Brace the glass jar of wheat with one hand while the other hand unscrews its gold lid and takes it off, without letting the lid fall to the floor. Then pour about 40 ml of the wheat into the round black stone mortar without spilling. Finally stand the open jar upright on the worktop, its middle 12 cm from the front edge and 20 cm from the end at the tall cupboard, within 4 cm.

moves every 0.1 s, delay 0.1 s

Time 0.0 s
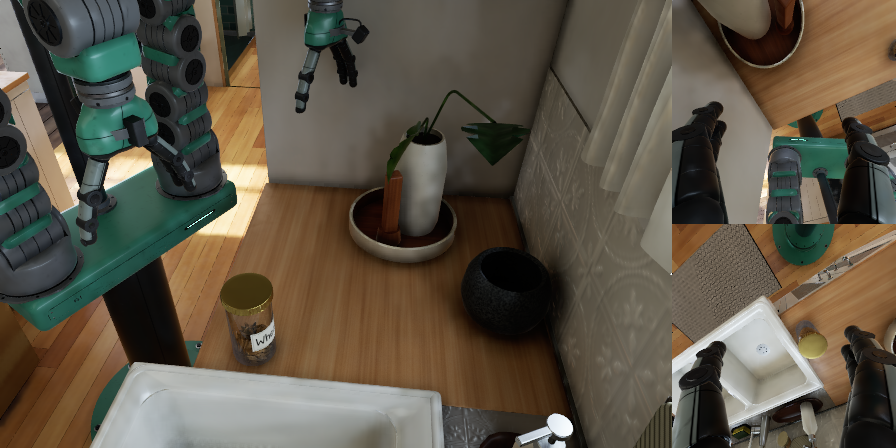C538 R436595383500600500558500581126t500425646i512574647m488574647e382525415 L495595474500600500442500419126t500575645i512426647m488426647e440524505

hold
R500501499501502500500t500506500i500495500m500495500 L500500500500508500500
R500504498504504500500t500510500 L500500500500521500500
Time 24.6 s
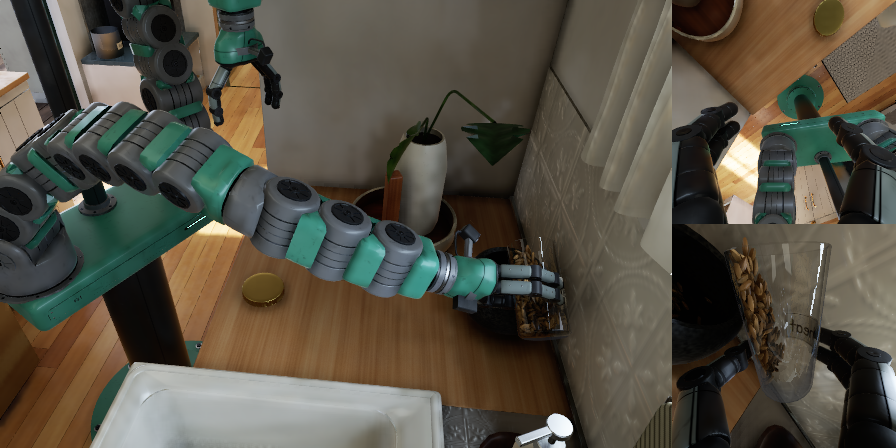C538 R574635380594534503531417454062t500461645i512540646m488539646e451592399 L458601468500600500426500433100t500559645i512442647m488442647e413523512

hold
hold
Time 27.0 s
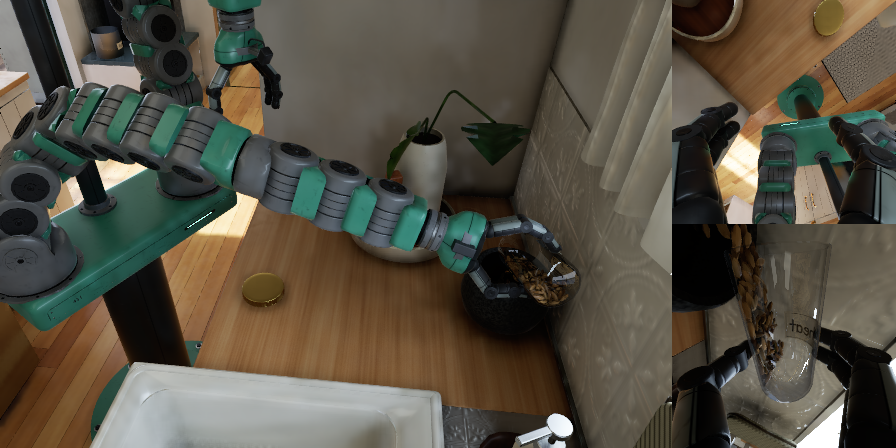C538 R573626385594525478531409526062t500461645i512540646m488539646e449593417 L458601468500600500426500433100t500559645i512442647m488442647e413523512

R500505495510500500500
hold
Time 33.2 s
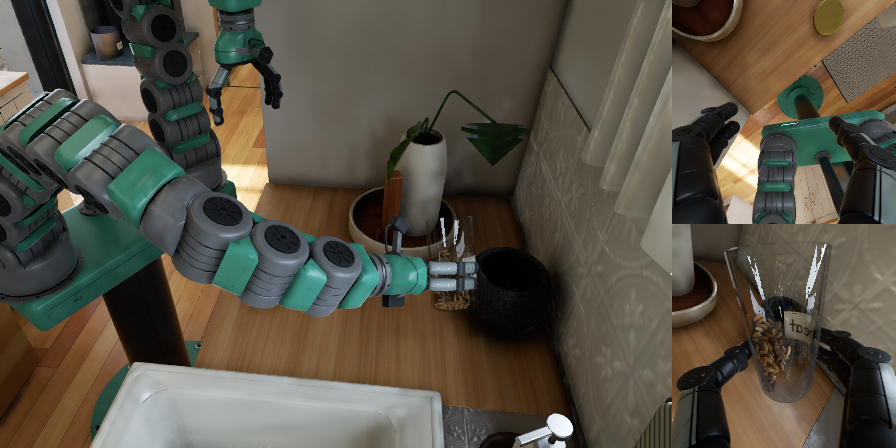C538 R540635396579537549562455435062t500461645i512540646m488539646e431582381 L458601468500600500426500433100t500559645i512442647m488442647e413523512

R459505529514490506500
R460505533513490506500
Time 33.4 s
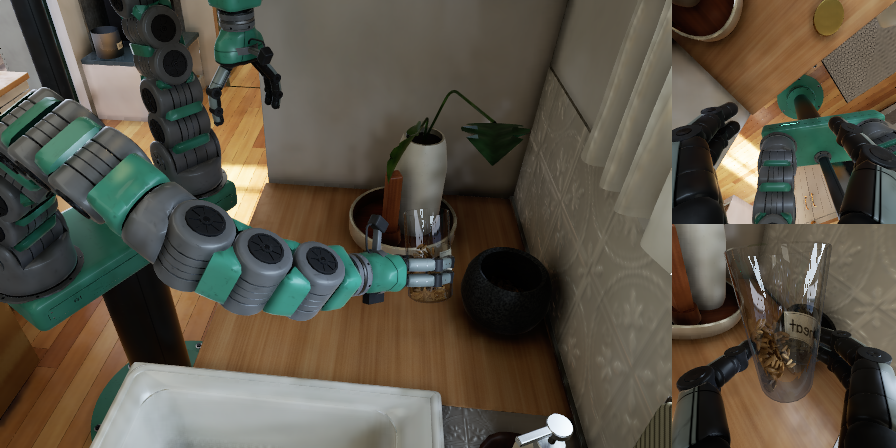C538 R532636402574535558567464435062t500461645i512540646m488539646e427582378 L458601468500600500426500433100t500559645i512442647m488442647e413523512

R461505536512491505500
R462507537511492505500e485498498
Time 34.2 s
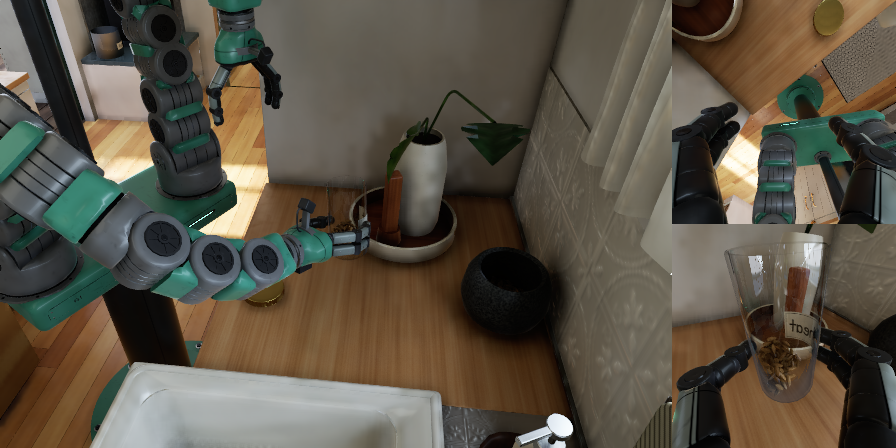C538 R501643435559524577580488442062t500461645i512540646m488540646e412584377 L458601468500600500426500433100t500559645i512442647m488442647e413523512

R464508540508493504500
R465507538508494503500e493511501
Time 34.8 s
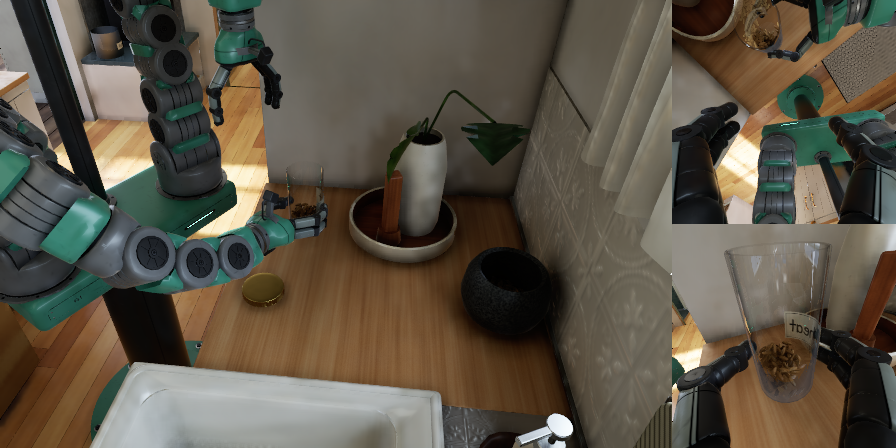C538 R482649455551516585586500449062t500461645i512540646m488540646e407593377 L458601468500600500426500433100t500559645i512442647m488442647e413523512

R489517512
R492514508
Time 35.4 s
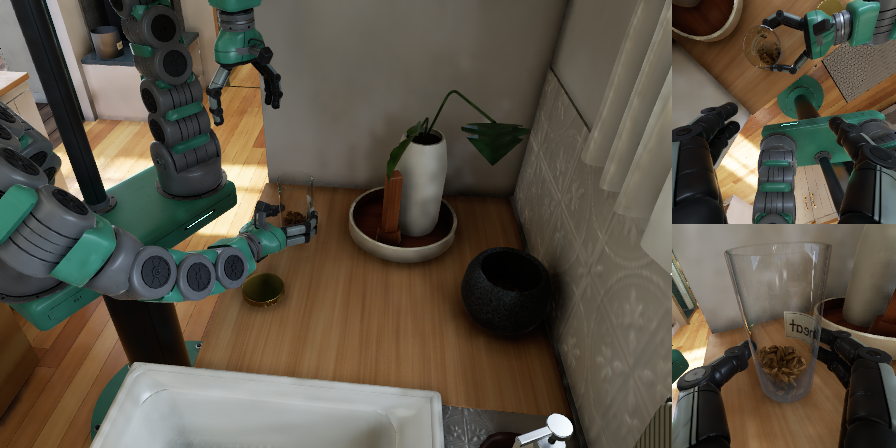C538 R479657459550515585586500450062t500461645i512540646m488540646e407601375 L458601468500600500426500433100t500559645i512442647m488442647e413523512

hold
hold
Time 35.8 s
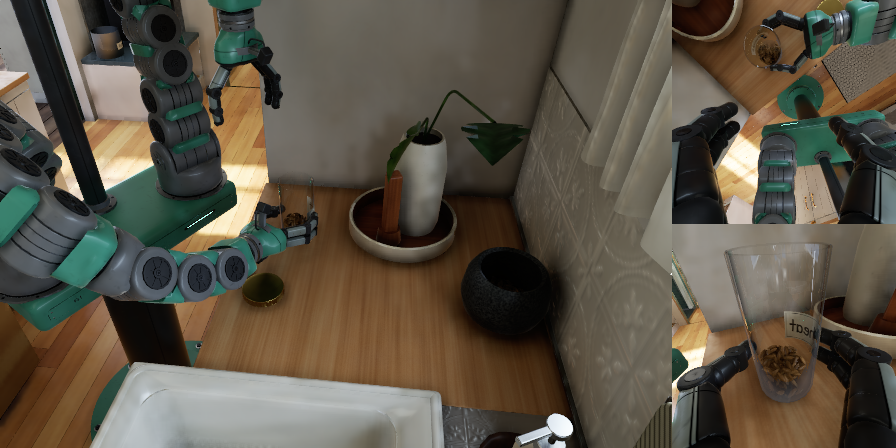C538 R479657459550516585586500450062t500461645i512540646m488540646e407601375 L458601468500600500426500433100t500559645i512442647m488442647e413523512

Rt500499500i500501500m500501500
Rt500498500i500501500m500501500
Rt500499500i500502500m500502500
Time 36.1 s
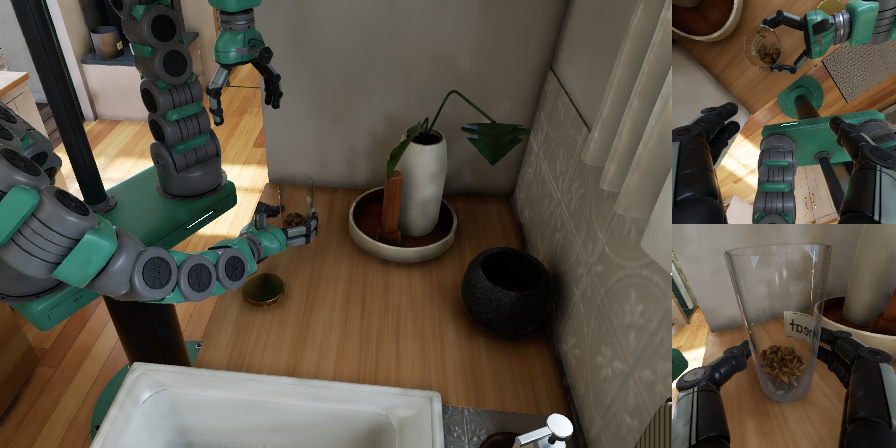C538 R479657459550516585586500450067t500458645i512542647m488542647e407601375 L458601468500600500426500433100t500559645i512442647m488442647e413523512

Rt500498500i500502500m500502500
Rt500492500i500508500m500508500
Rt500486500i500512500m500512500
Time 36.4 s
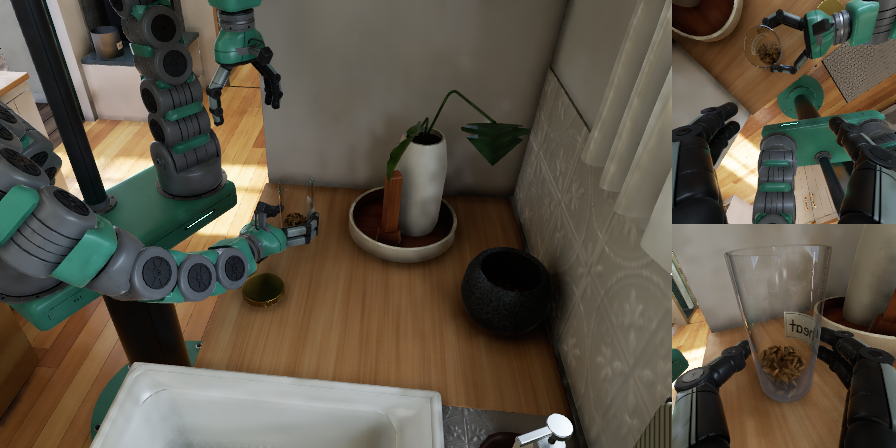C538 R479657459550516585586500450071t500456645i512544647m488544647e407601375 L458601468500600500426500433100t500559645i512442647m488442647e413523512

Rt500488500i500510500m500510500
Rt500493501
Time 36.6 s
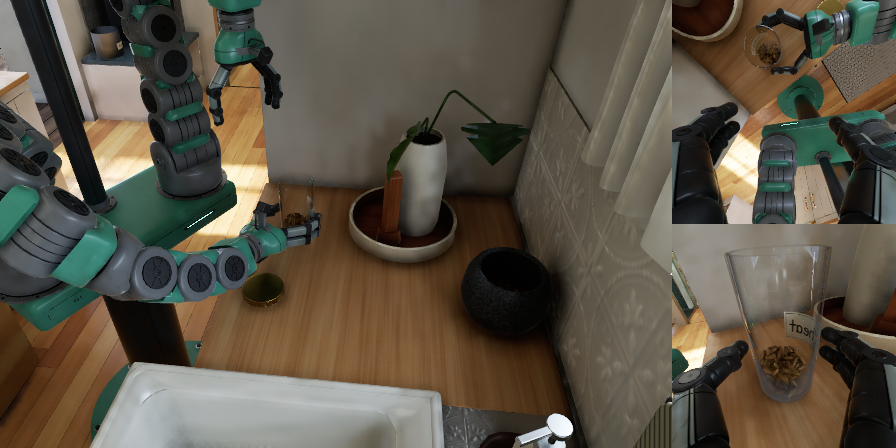C538 R479657459550516585586500450088t500446645i512552647m488552647e407601375 L458601468500600500426500433100t500559645i512442647m488442647e413523512

hold
hold
Rt500501500
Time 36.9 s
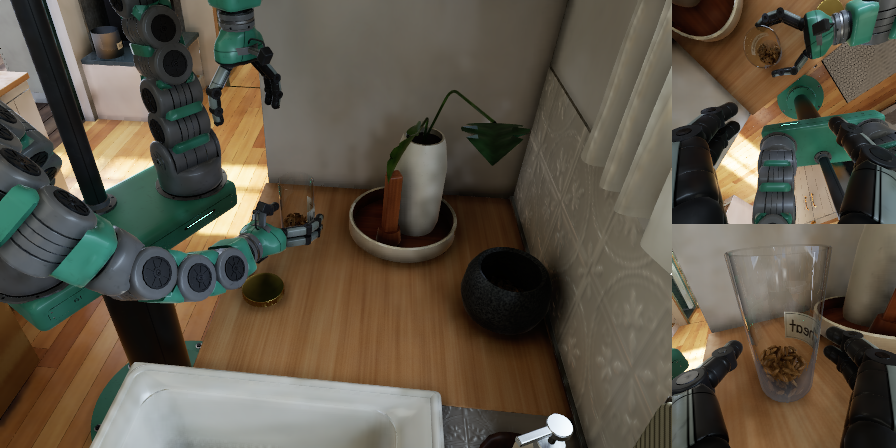C538 R479657459550516585586500450092t500444646i512554647m488553647e407601375 L458601468500600500426500433100t500559645i512442647m488442647e413523512

hold
R498499497t500496500i500505500m500505500
R494497490t500494500i500506500m500507500
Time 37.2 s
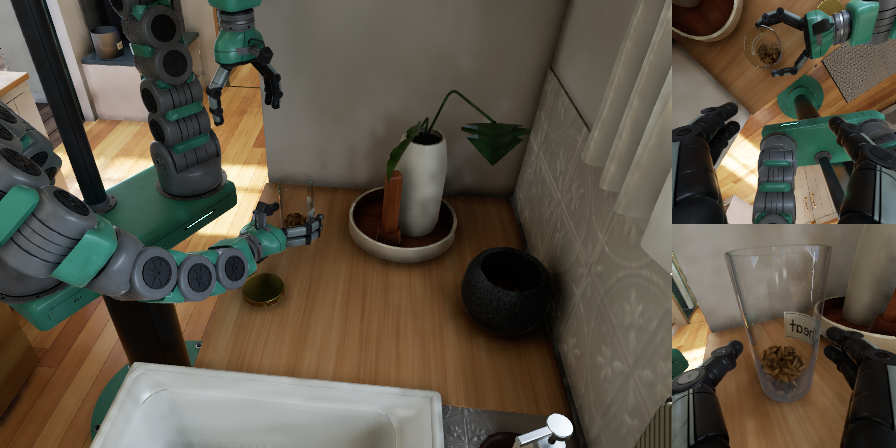C538 R478657459550516585586500450093t500445646i512554647m488554647e407600375 L458601468500600500426500433100t500559645i512442647m488442647e413523512

R489495481m500506500
R485492473i500503500
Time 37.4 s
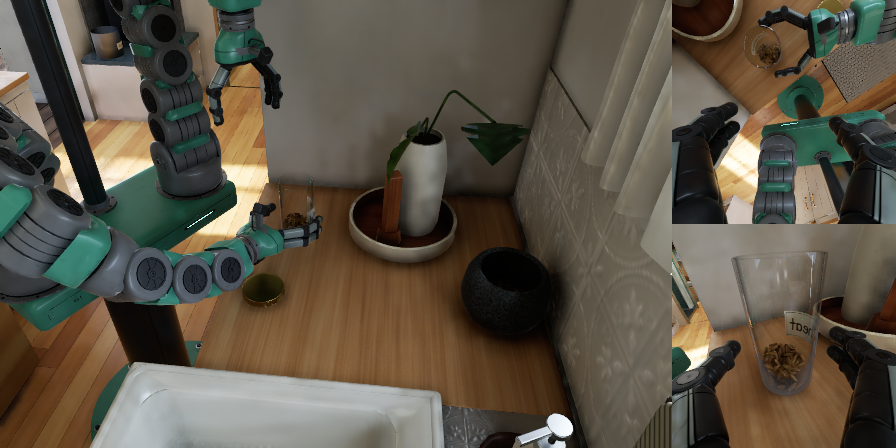C538 R476656455550516585586500449102t500440646i512558647m488559647e404599373 L458601468500600500426500433100t500559645i512442647m488442647e413523512

R483488470e482481488
R482484469
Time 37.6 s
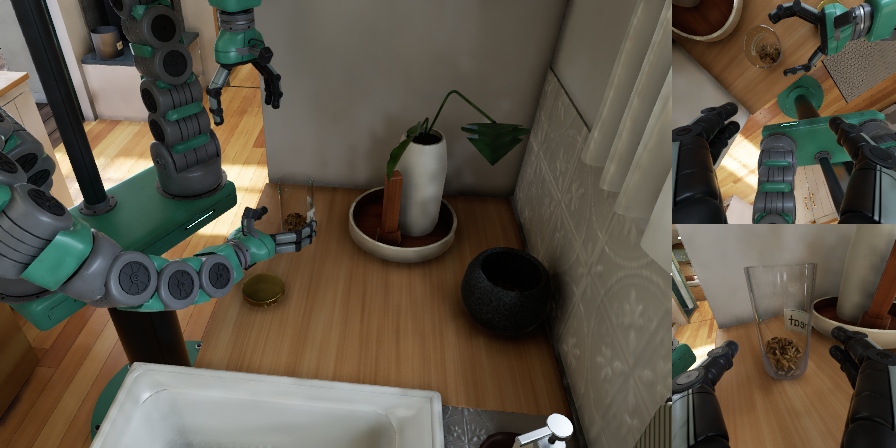C538 R472654448550516585586500449103t500439646i512559647m488560647e400595370 L458601468500600500426500433100t500559645i512442647m488442647e413523512

R483478469
R484469470
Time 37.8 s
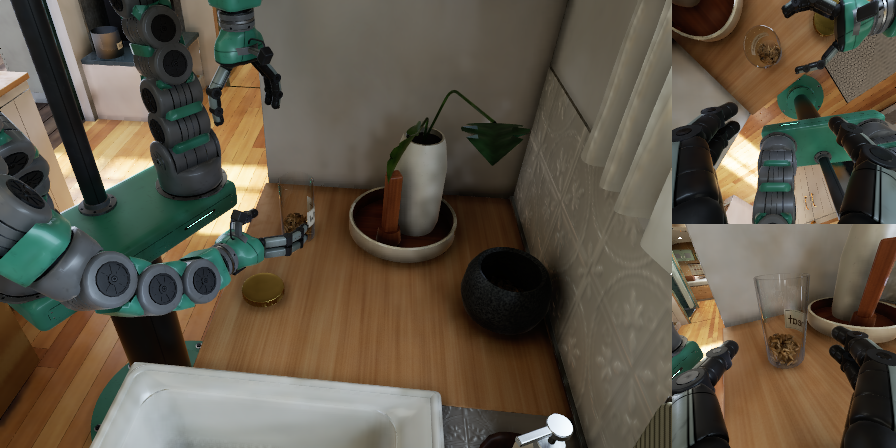C538 R469649442550516585586500449104t500439646i512560647m488560647e395590369 L458601468500600500426500433100t500559645i512442647m488442647e413523512

R485466473
R486469478
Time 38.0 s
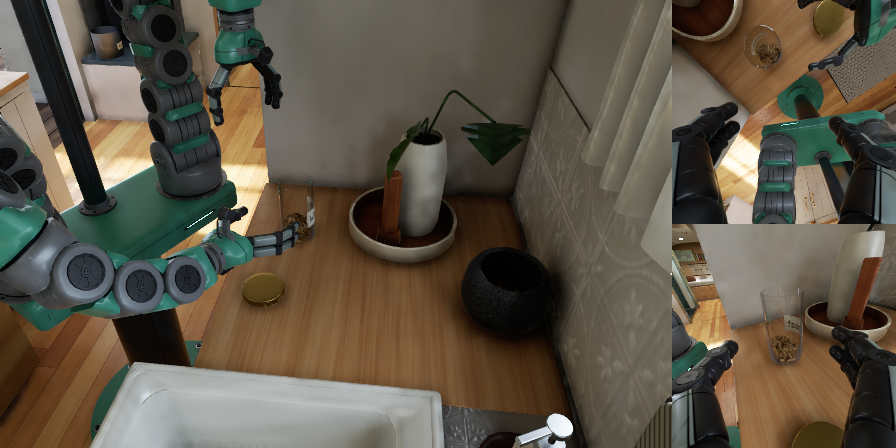C538 R465642436550516585586500449104t500439646i512560647m488560647e390583369 L458601468500600500426500433100t500559645i512442647m488442647e413523512

R489476482
R493481488
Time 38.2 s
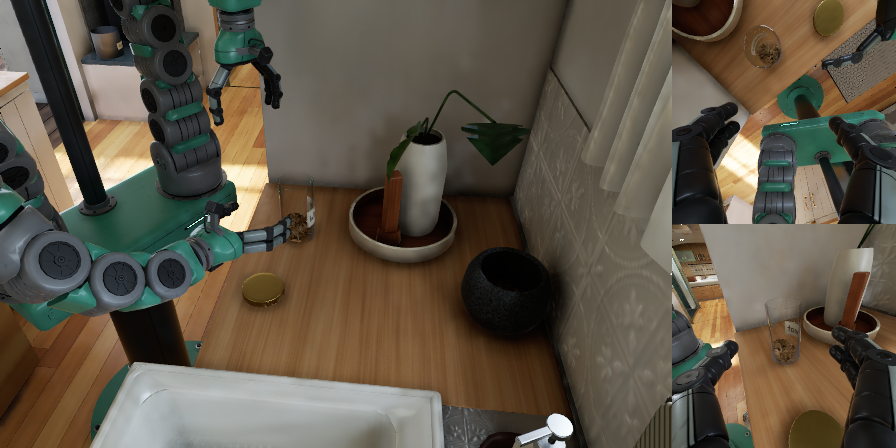C538 R463637432550516585586500449104t500439646i512560647m488560647e386578369 L458601468500600500426500433100t500559645i512442647m488442647e413523512

R496488493
hold
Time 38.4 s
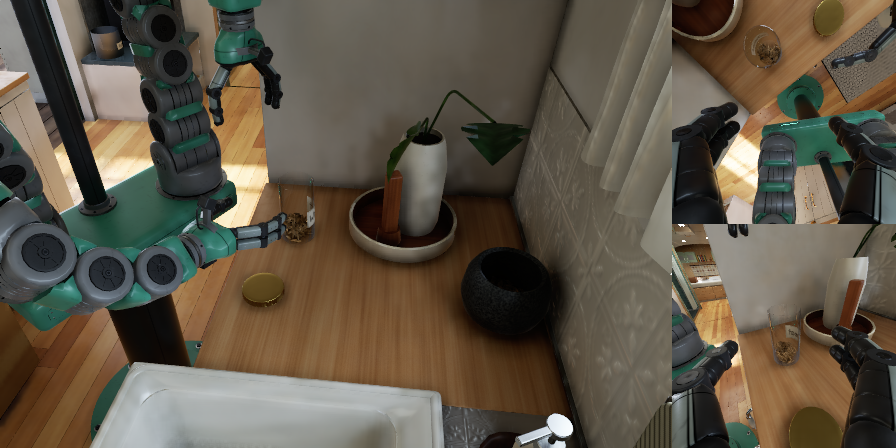C538 R462634430550516585586500449104t500439646i512560647m488560647e384576369 L458601468500600500426500433100t500559645i512442647m488442647e413523512

hold
R500500500
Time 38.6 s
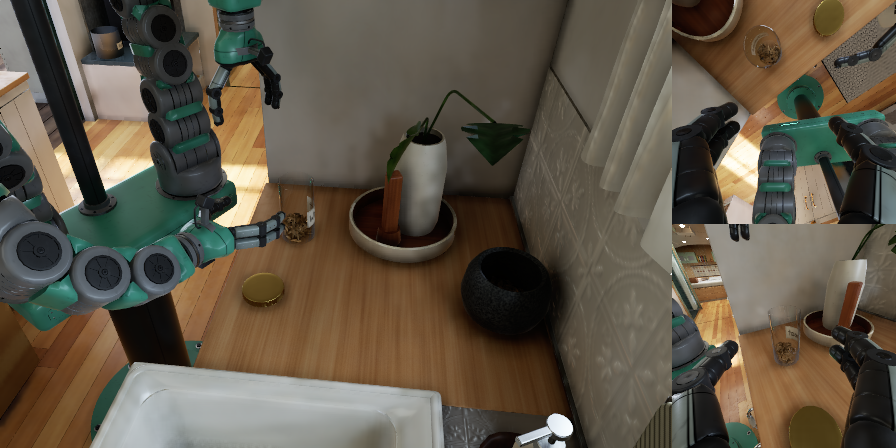C538 R462634430550516585586500450104t500439646i512560647m488560647e384576369 L458601468500600500426500433100t500559645i512442647m488442647e413523512

hold
hold
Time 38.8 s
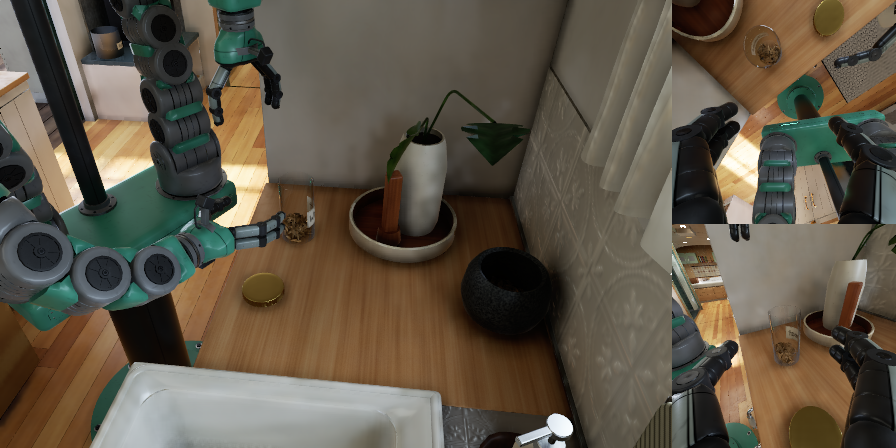C538 R462634430550516585586500450104t500439646i512560647m488560647e384576369 L458601468500600500426500433100t500559645i512442647m488442647e413523512

hold
hold
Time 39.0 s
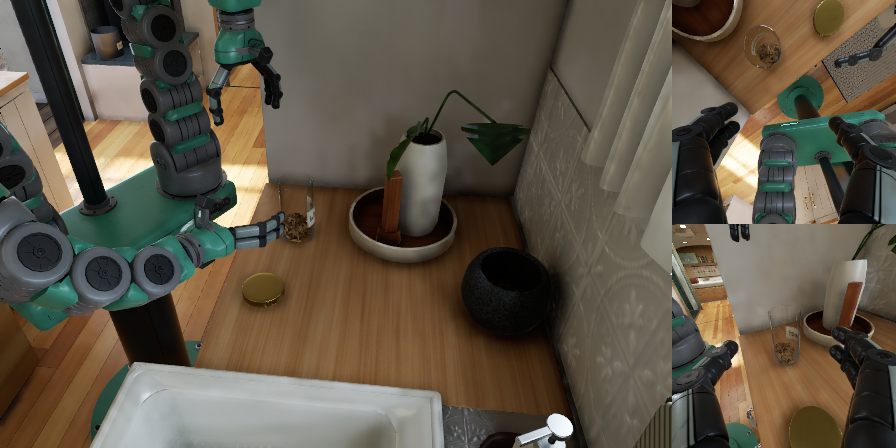C538 R462634430550516585586500450104t500439646i512560647m488560647e384576369 L458601468500600500426500433100t500559645i512442647m488442647e413523512

hold
hold
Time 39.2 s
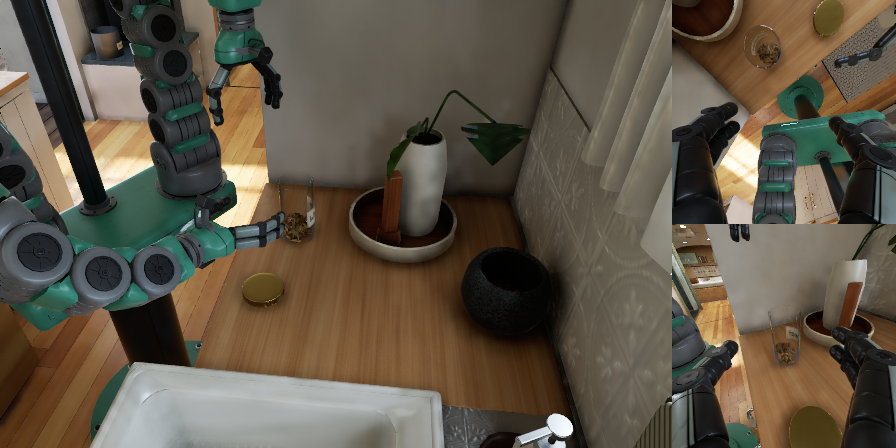C538 R462634430550516585586500450104t500439646i512560647m488560647e384576369 L458601468500600500426500433100t500559645i512442647m488442647e413523512

hold
hold
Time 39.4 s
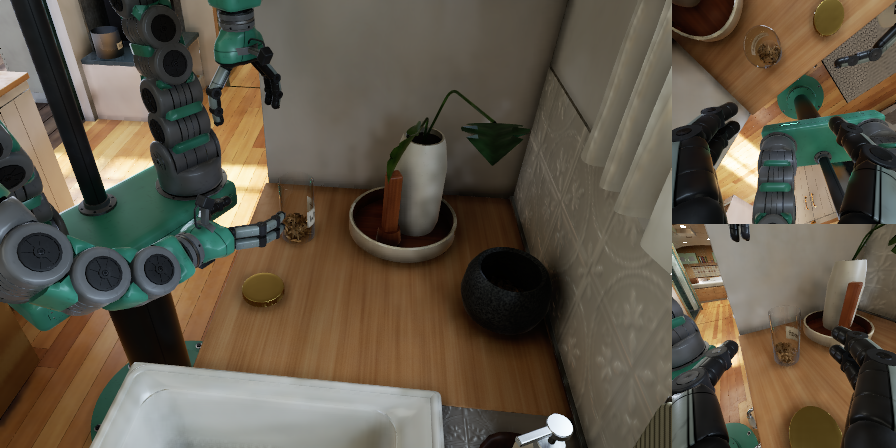C538 R462634430550516585586500450104t500439646i512560647m488560647e384576369 L458601468500600500426500433100t500559645i512442647m488442647e413523512

done
